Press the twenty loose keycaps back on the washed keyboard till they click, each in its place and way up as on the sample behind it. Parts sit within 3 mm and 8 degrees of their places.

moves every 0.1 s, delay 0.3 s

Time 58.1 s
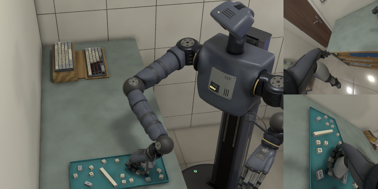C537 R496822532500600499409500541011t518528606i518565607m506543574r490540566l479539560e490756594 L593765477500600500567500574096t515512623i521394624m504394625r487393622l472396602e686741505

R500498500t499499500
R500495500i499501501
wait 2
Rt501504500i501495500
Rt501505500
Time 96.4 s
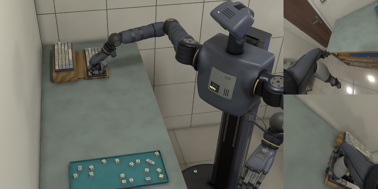C537 R440807692500600500401500486009t517530607i518564608m506544574r490540566l479539559e538752727 L593766477500600500567500574096t515512623i521394624m504394625r487393622l472396602e686741505

R512500447499502500500
R512500447
R512500447500502499500e468501490
R512500448e463500486
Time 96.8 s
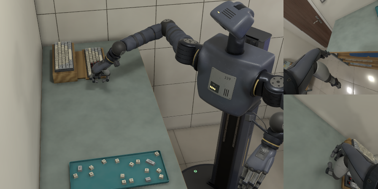C537 R445807668499600500401499489009t517530607i518564608m506544574r490540566l479539559e530753725 L593765477500600500567500574096t515512623i521394624m504394625r487393622l472396602e686741505

R512500448500502500500e458495481
R513500447e455492477
R512499447499501500500
R512500448499502500500
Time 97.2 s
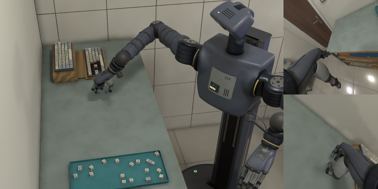C537 R451807645500600500400500491009t517530607i518564608m506544574r490540566l479539560e514752719 L593765477500600500567500574096t515512623i521394624m504394625r487393622l472396602e686742505

R513500448
R513500447500502499500
R512500447
R512500447500501500500
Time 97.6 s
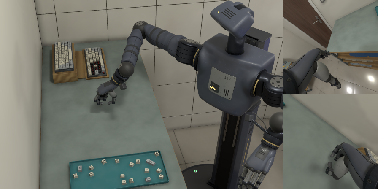C537 R456807622499600499400499493009t517530607i518564608m506544574r490540566l479539560e493745704 L593765477500600500567500574096t515512623i521394624m504394625r487393622l472396602e686741505

R513500448500502500500e469482437
R513500448e476485435
R512499447500501500500e482488438
R513499447500501500500e488492438
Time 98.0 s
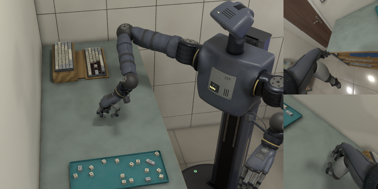C537 R462807599500600500400500496009t517530607i518564608m506544574r490540566l479539560e476736677 L593765477500600500567500574096t515512623i521394624m504394625r487393622l472396602e686742505

R513500448500501500500e494495438
R512500448499502500500e499496441
R512499447
R513500448500501500500
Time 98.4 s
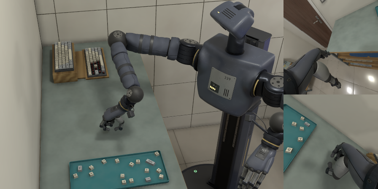C537 R468807573500600500400500499009t517530607i518564608m506544574r490540566l479539560e470733649 L593766477500600500567500574096t515512623i521394624m504394625r487393622l472396602e686742505

R513502449500501500500
R512505448499502500500
R512510449e518508448
R511514453500501500500
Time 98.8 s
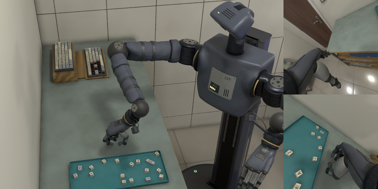C537 R473807552500600500400500501009t517530607i518564608m506544574r490540566l479539560e473733625 L593765477500600500567500574096t515512623i521394624m504394625r487393622l472396602e686742505

R510515458
R508513469499501501500
R504508481499501501500
R501504491
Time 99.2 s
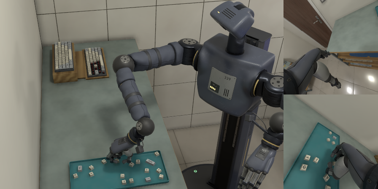C537 R478814529500600500400500503009t517530607i518564608m506544574r490540566l479539559e481738604 L593766477500600500567500574096t515512623i521394624m504394625r487393622l472396602e686741505

hold
R500500500
hold
hold
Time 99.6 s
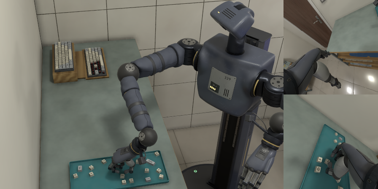C537 R479815526500600500400500504009t517530607i518564608m506544574r490540566l479539560e484741599 L593765477500600500567500574096t515512623i521394624m504394625r487393622l472396602e686741505

R501504500
R501508501500499500500
R501510501
R500509500
R500507500
R500504500
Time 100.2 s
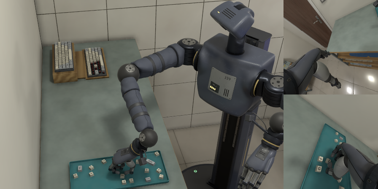C537 R479818526500600500400500503009t517530607i518564608m506544574r490540566l479539559e484743599 L593765477500600500567500574096t515512623i521394624m504394625r487393622l472396602e686741505

hold
hold
Rt500504500i501495500
Rt500505500i501494500
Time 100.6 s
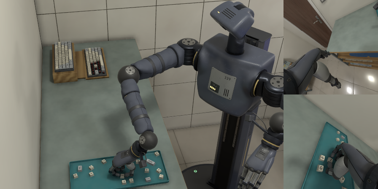C537 R479820526500600500400500503009t517530607i518564608m506544574r490540566l479539559e485744599 L593765477500600500567500574096t515512623i521394624m504394625r487393622l472396602e686741505

Ri501494500
Rt500501500
Rt500500498i500497497m500500499
Rt501503497i501495496m500500497r500500498l500501498
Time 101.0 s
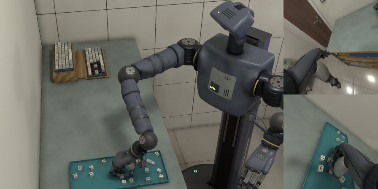C537 R479820526500600500400500503004t517533607i518560609m506544574r490540566l479539559e485744599 L593765477500600500567500574096t515512623i521394624m504394625r487393622l472396602e686741505

Rt501506496i501494496r500500497l501500497
Rm500500497r500500497l501501497
Ri501493497m500500497r500500497l501501497
Rt500506497m500500497r500500497
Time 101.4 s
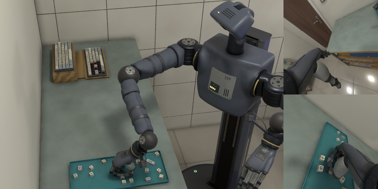C537 R479820526500600500400500503004t518532606i518559608m506544572r490540564l479539558e485744599 L593765477500600500567500574096t515512623i521394624m504394625r487393622l472396602e686741505

Rm500500497r500500497l500500498
R500498501
R500491502m500500497r500500497l500500498
R499483506e496487506 Le500500499
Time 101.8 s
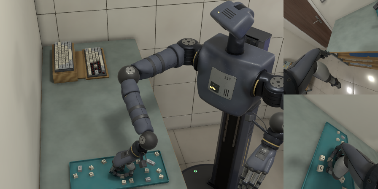C537 R479820526500600500400500503004t518533607i518559608m507544568r490540561l479540555e485744599 L593765477500600500567500574096t515512623i521394624m504394625r487393622l472396602e686741505

R498479520500499500500m500500497r500501498l500501498e488482519
R496479536e481482533
R494481547500498499500e479483542
R494484551m500501498r499501499l500501499
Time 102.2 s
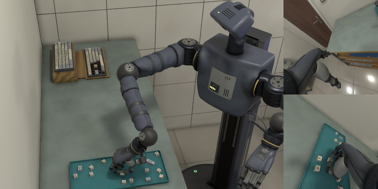C537 R479814530499600500400499502004t518533607i518559608m507544565r491540558l479540552e482739603 L593766477500600500567500574096t515512623i521394624m504394625r487393622l472396602e686741505

R494490552501498500500
R494495553501498500500
R494498553501498500500r500502499e489495552
R493500553500498500500e493496553
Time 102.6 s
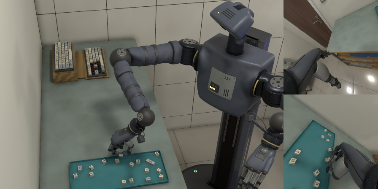C537 R476807551500600499400500499004t518533607i518559608m507545562r490541557l478542551e473733623 L593765477500600500567500574096t515512623i521394624m504394625r487393622l472396602e686742505

R494500553
R494500554501498500500
R494500553501498500500
R494500553500498499500
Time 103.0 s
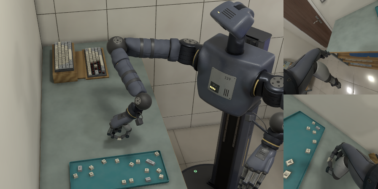C537 R473807578500600499400500496004t518533607i518559608m507545562r490543556l478542551e470732647 L593765477500600500568500574096t515512623i521394624m504394625r487393622l472396602e686741505

R493501553
R492500553501498500500
R492500553
R491500553500498500500
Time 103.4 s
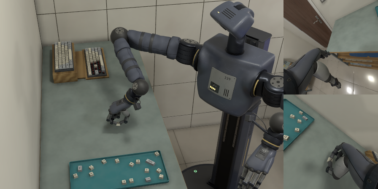C537 R471807598500600499400500494004t518533607i518559608m507545562r490543556l478542551e475736676 L593765477500600500567500574096t515512623i521394624m504394625r487393622l472396602e686741505

R490500553
R489500553500499500500
R488501552501498500500
R488501552
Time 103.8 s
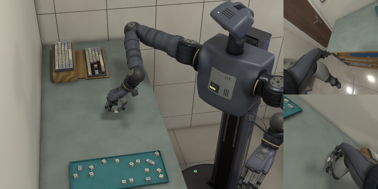C537 R467807621500600499400500491004t518533607i518559608m507545562r490543556l478542551e494745705 L593765477500600500567500574096t515512623i521394624m504394625r487393622l472396602e686741505

R487500552500499501500e558511529
R486500552500498501500
R486500552500498500500
R485500552500498500500e539497511
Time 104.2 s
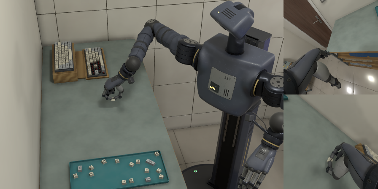C537 R461807647500600500401500488004t518533607i518559608m507545562r490543556l478542551e520751721 L593765477500600500567500574096t515512623i521394624m504394625r487393622l472396602e686741505

R484500551500498500500e532495508
R484500551500498500500e525494505
R484500551501498500500e519492504
R485500551501498501500e514494502
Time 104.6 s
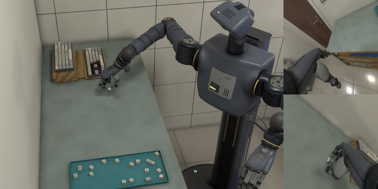C537 R455807667500600499401500485004t518533607i518559608m507545562r490543556l478542551e537750727 L593765477500600500567500574096t515512623i521394624m504394625r487393622l472396602e686742505

R485500551500498501500t499506496e510497501
R484501551500498500500e505496501
R484504550e499499500
R484507549500498500500e496507499
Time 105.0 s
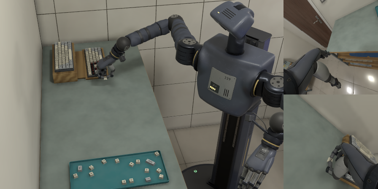C537 R448807690500600500402500482004t518533607i518559608m507545562r490543556l478542551e544747728 L593765477500600500567500574096t515512623i521394624m504394625r487393622l472396602e686741505

R485509547e492511498
R487510543501498500500
R490508532
R494506520
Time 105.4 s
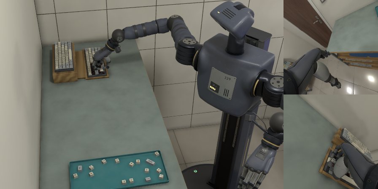C537 R441809712500600499402500480004t517533606i518559609m507545562r490543556l478542551e543749728 L593765477500600500567500574096t515512623i521394624m504394625r487393622l472396602e686741505

R497503510
R499501503500499500500
hold
hold
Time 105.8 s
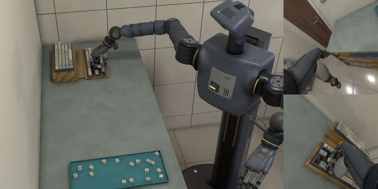C537 R438812722500600500402500479004t517533606i518559609m507545562r490543556l478542551e539752727 L593765477500600500567500574096t515512623i521394624m504394625r487393622l472396602e686741505

hold
R501502501501504500500
R501504501501507501500
R501505500500505501500
R500505499500502500500
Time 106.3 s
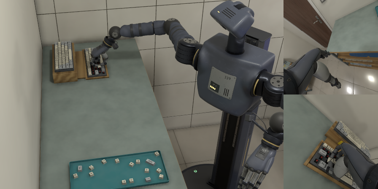C537 R438812722500600500402500479004t517533606i518559609m507545562r490543556l478542551e539752727 L593765477500600500567500574096t515512623i521394624m504394625r487393622l472396602e686741505

R500505500
R500504500
R500502500
R500501500t499504498i501494497
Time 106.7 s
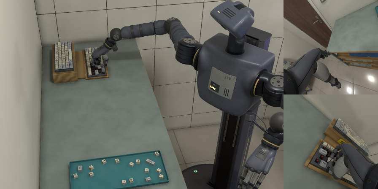C537 R438815722500600500401500485004t517533606i518559609m507545562r490543556l478542551e540751727 L593765477500600500567500574096t515512623i521394624m504394625r487393622l472396602e686741505

Rt500501499i501498499
Rt500499500i500501500
Rt501498500i500502500
Rt500497501i499502500
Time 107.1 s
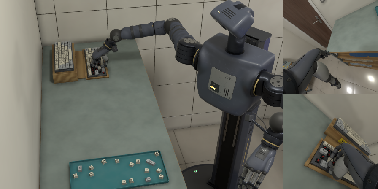C537 R438816722500600500401500485004t517533606i518559609m507545562r490543556l478542551e540752727 L593765477500600500567500574096t515512623i521394624m504394625r487393622l472396602e686741505

Rt500499500i499503500m500499503r500498502l500499502
Rt500501500m500498507r500499504l500499503
Ri500501499r500499504l500499503
Rm500500506l501497503
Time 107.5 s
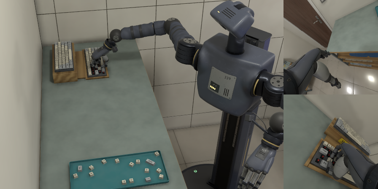C537 R438816722500600500401500485008t517531607i518561609m507545562r490543556l478542551e540752727 L593765477500600500567500574096t515512623i521394624m504394625r487393622l472396602e686741505

Rm500501505r500498504l501498503
Ri500499500l501499503
R500498500r500498503
R500491498m500500502r500500502l500500502
